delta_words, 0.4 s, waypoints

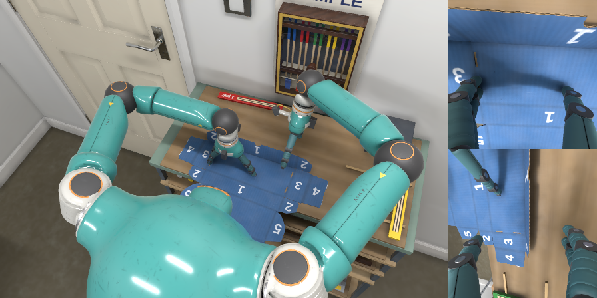R 120 908 592, -18 96 -20, 37 26 89, 126, tips 0 -75 145, 12 74 147, -12 74 147. L -65 981 584, 0 100 1, 91 0 -41, 126, tips 0 75 146, 12 -74 146, -12 -74 147. Base. Camera 1855, -8 83 55, 100 9 0

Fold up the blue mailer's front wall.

R near 55 tipaway 7 cw 1 tipleft 7 close 21t500514500i500485500m500486500 L left 1 up 7 away 2 tipnear 1 tipleft 1 close 1t500498501i500504501m500503501 B500500500
